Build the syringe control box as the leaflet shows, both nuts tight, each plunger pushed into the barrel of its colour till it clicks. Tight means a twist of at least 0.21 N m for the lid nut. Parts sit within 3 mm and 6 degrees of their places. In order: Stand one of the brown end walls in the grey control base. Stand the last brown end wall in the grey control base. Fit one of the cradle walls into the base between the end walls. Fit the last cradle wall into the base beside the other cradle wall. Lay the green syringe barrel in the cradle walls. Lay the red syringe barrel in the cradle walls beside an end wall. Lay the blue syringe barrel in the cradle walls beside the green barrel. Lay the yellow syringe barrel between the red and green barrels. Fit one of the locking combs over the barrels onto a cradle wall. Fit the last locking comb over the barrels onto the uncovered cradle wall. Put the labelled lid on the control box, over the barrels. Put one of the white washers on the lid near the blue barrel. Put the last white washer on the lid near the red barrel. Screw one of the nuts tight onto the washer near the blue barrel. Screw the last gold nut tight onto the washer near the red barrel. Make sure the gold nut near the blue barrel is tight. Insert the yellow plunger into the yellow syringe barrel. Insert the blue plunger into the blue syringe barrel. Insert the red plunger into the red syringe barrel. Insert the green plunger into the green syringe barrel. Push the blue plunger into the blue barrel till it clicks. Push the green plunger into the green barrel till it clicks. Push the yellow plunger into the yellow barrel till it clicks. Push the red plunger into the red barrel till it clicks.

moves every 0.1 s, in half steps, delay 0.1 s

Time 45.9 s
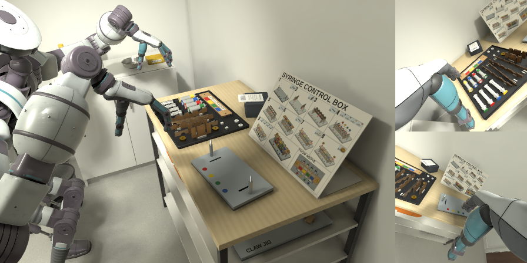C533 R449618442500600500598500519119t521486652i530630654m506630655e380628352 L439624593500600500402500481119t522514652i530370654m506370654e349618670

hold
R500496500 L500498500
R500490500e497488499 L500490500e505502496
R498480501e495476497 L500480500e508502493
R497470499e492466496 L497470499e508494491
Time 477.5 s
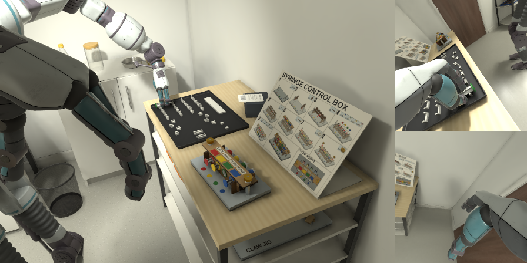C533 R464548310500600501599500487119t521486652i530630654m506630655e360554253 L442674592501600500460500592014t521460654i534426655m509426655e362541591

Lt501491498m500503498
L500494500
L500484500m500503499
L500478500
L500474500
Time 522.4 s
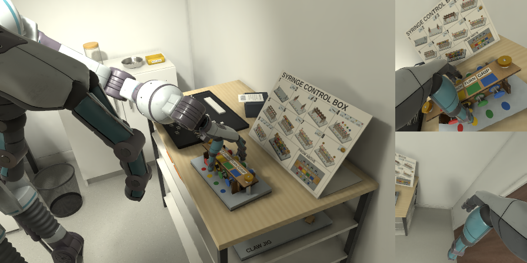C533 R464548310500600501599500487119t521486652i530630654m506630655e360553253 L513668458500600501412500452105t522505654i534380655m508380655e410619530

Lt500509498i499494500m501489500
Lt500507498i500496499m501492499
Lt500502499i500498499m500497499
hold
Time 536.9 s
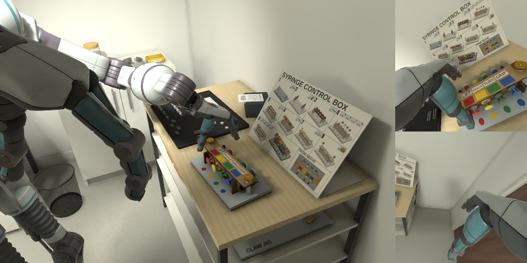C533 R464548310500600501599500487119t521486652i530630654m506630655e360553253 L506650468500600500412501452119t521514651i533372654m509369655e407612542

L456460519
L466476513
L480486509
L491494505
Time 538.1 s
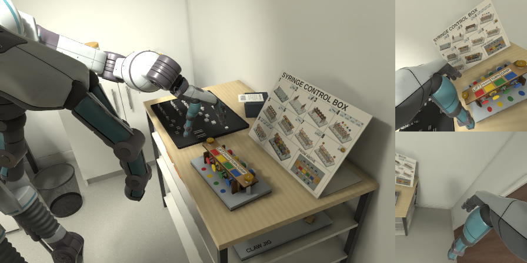C533 R464548310500600501599500487119t521486652i530630654m506630655e360554253 L497640472500600501412500452119t521514651i533372654m509369655e403608549

hold
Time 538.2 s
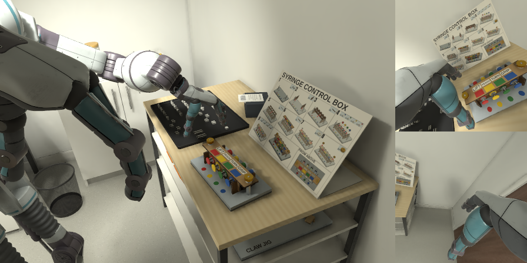C533 R464548310500600501599500487119t521486652i530630654m506630655e360554253 L497640472500600501412500452119t521514651i533372654m509369655e403608549

hold
hold
hold
hold
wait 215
done
